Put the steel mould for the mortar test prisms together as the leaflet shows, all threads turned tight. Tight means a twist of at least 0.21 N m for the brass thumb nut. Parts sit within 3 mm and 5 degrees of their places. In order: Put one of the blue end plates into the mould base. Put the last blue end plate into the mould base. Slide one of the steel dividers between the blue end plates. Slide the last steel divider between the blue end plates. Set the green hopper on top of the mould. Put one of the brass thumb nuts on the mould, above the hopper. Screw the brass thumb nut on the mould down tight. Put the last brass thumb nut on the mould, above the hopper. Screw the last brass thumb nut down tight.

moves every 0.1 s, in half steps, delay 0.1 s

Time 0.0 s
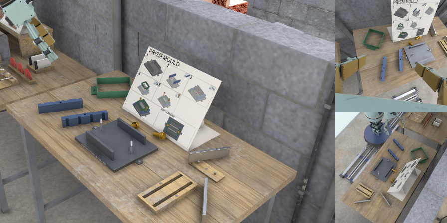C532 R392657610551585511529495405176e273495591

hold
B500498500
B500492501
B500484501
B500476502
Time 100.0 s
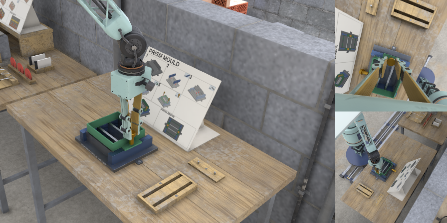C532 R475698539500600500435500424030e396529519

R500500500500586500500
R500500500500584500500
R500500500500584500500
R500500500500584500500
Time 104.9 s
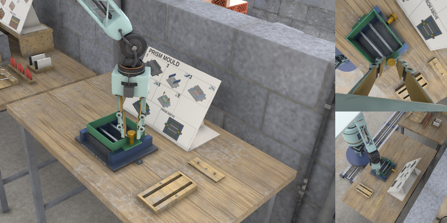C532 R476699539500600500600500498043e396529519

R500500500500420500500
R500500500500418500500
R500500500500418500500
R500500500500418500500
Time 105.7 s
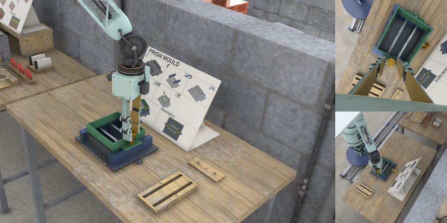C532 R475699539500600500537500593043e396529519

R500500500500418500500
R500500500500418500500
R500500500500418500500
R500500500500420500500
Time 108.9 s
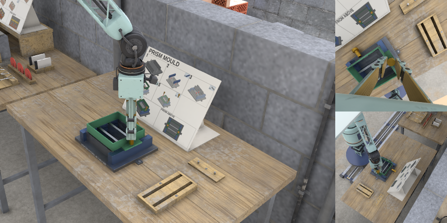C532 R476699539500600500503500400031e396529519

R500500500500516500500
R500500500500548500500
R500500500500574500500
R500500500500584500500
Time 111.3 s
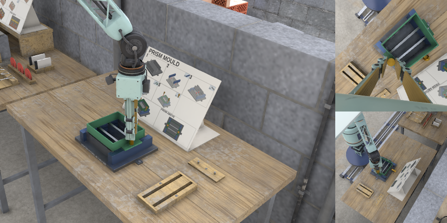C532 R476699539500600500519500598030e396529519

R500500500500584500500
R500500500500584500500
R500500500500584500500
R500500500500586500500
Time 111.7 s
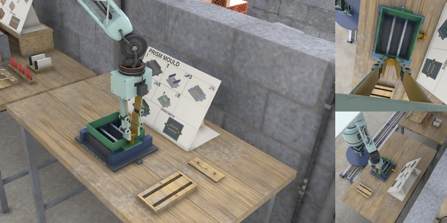C532 R476699539500600500572500569030e396529519

R500500500500586500500
R500500500500584500500
R500500500500584500500
R500500500500584500500
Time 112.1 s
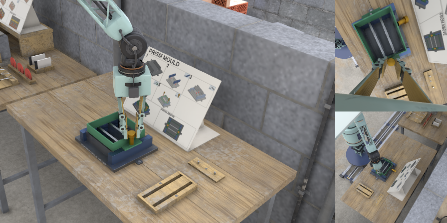C532 R476699539500600500599500513030e396529519

R500500500500584500500
R500500500500584500500
R500500500500584500500
R500500500500584500500
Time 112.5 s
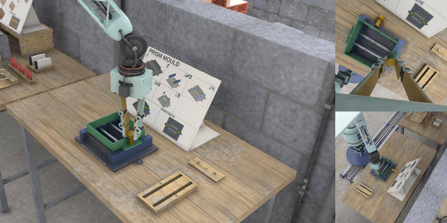C532 R476699539500600500588500453030e396529519

R500500500500584500500
R500500500500580500500
R500500500500554500500
hold
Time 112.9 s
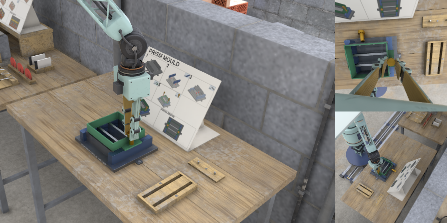C532 R476699539500600500547500412030e396529519

hold
hold
R500500500500500500512
hold
hold
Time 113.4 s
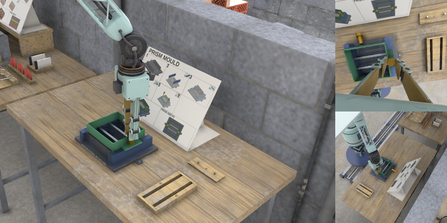C532 R476699539500600500543500410033e396529519

hold
R500500500500484500500
R500500500500452500500
R500500500500426500500
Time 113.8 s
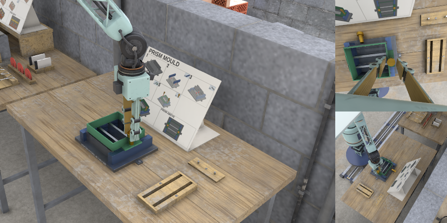C532 R476699539500600500551500414043e396529519

R500500500500418500500
R500500500500416500500
R500500500500416500500
R500500500500416500500
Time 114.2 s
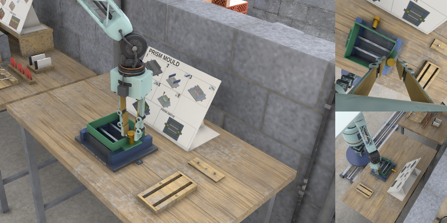C532 R476699539500600500591500459043e396529519

R500500500500418500500
R500500500500418500500
R500500500500418500500
R500500500500416500500
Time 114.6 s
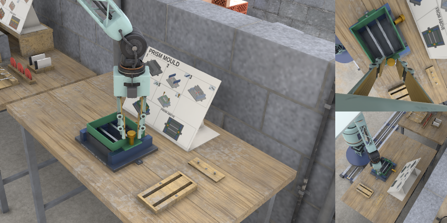C532 R476699539500600500598500519043e396529519

R500500500500416500500
R500500500500418500500
R500500500500418500500
R500500500500416500500
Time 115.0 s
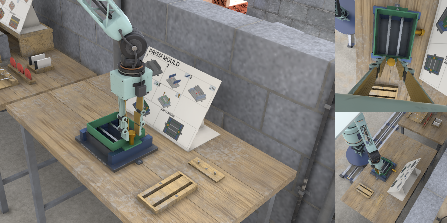C532 R476699539500600500569500572043e396529519

R500500500500416500500
R500500500500418500500
R500500500500418500500
R500500500500416500500
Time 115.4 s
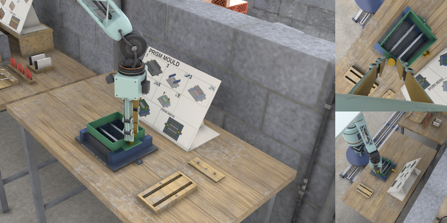C532 R476699539500600500515500599043e396529519

R500500500500416500500
R500500500500418500500
R500500500500418500500
R500500500500432500500
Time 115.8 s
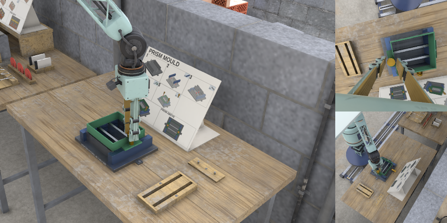C532 R476699539500600500455500589043e396529519

R500500500500452500500
R500500500500474500500
R500500500500490500500
hold
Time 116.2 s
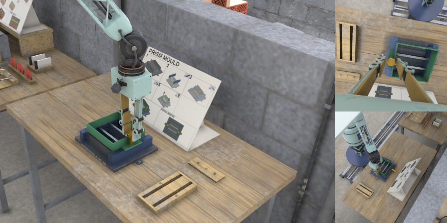C532 R476699539500600500429500571043e396529519

R500500500500500500460
R500500500500502500460
R500500500500502500460
R500500500500500500464
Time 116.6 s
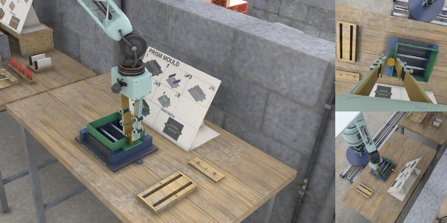C532 R476699539500600500429500571032e396529519

hold
hold
R500500500500502500500
R500500500500528500500
R500500500500562500500
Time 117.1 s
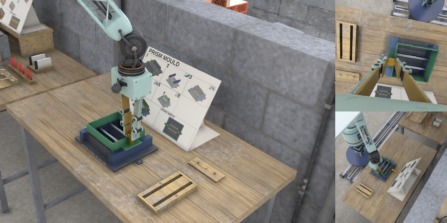C532 R476699539500600500430500571030e396529519

R500502500500580500500
R500502500500584500500
R500502500500584500500
R500502500500584500500
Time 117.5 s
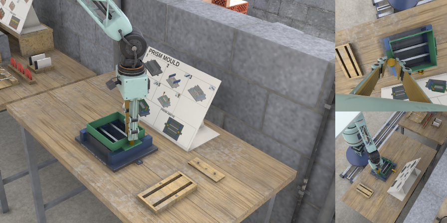C532 R476699539500600500474500597030e396529519

R500502500500584500500
R500502500500584500500
R500502500500584500500
R500502500500584500500
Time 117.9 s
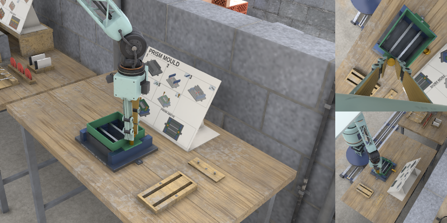C532 R476699539500600500536500593030e396529519

R500502500500584500500
R500502500500584500500
R500502500500584500500
R500502500500584500500
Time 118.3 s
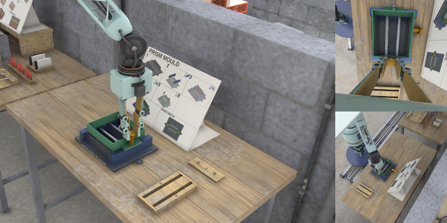C532 R476699539500600500584500555030e396529519

R500502500500586500500
R500502500500584500500
R500502500500582500500
R500502500500572500500
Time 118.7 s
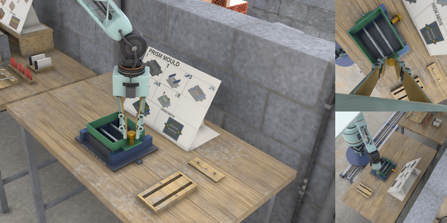C532 R476699539500600500600500496030e396529519

R500502500500560500500
R500502500500552500500
R500502500500550500500
R500502500500552500500
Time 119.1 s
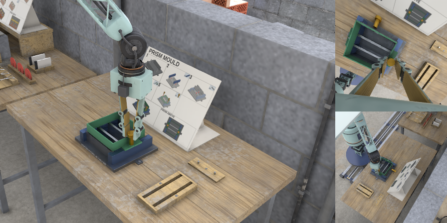C532 R476699539500600500587500451030e396529519

R500502500500554500500
R500500500500556500500
R500500500500552500500
R500500500500534500500
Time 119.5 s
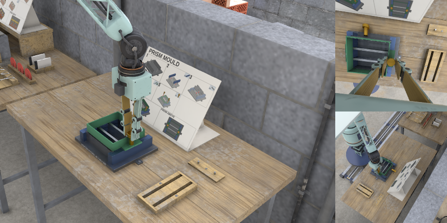C532 R476699539500600500564500423031e396529519

hold
hold
R500500500500504500519
hold
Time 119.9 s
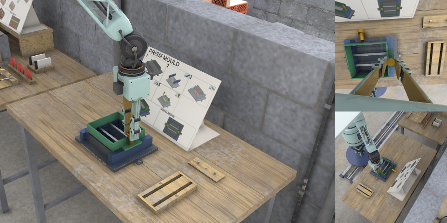C532 R476699539500600500552500415030e396529519

hold
hold
hold
hold
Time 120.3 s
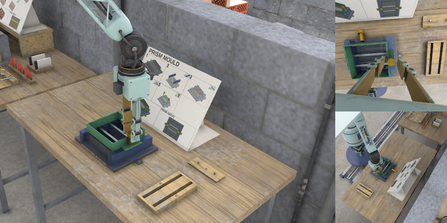C532 R476699539500600500551500414050e396529519

hold
hold
R500476500
R499452502500498500507
R499438520500496500500
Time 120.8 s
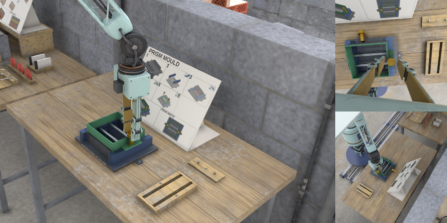C532 R476696539500600500551500414050e395529519

R503450544498490501500
R504480578495484505500
R505506603494480509500
R506528616491478510500
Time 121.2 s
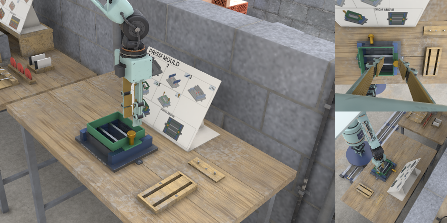C532 R476688550498600498558499419057e391526523

R506534616491478510500
R505540613493478511500
R504546609494480509500
R503560596494482509500
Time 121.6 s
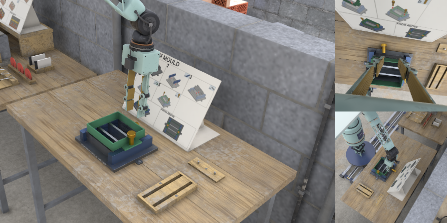C532 R477695574491599490570499429057e398538541

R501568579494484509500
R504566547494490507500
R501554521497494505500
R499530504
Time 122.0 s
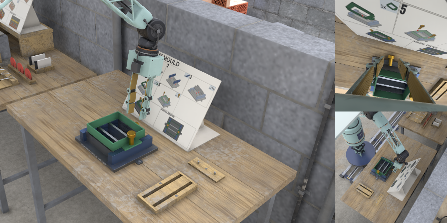C532 R477708588486597482577499436057e405554556

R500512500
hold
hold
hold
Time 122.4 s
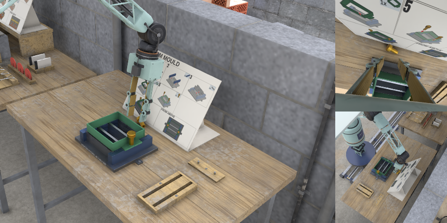C532 R477711588486597482577500437057e407557557

hold
R501494502509512498511
R504486507516522496500
R508474508524534494500
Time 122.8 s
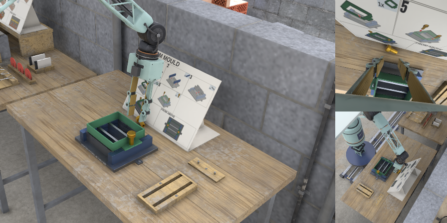C532 R477710589486598487574502433057e407556556

R511472513531544494500
R510482511531548494500
R510496511528546495500
R506514508521534497500
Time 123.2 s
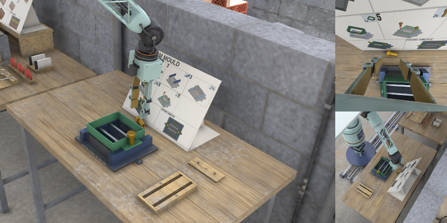C532 R479706591490599509550513415068e405548546

R504520501513520499500
R502516501506508500500
R500506500502502501500
hold
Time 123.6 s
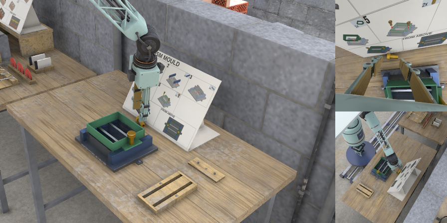C532 R480709592492598518539520410068e406547542

hold
R499526504500498500500
R498550506500494500500
R499560504
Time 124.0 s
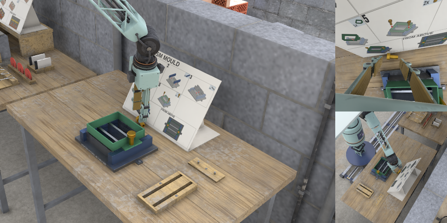C532 R480712592492598518540520410067e406548542

R498544499
R498522499
hold
hold
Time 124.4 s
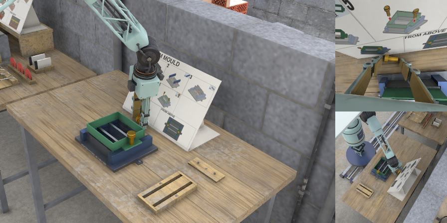C532 R480720592491598518541520411068e410553544

R500498500500500500460
R502500501500500500460
R500500500500500500460
R500500500500500500460
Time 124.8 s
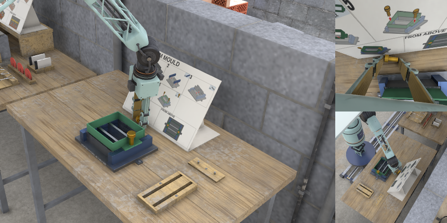C532 R480720592492598518541520411053e410553544

R500500500500500500460
R500500500500500500490
R500500500500500500490
R500500500500500500490
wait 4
R497476503501500498500
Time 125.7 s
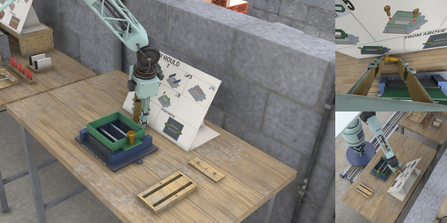C532 R480720592492598518541520411049e410553544

R489452510501496498500
R464440532501484498500
R441452557499468498500
R426470575496448499500
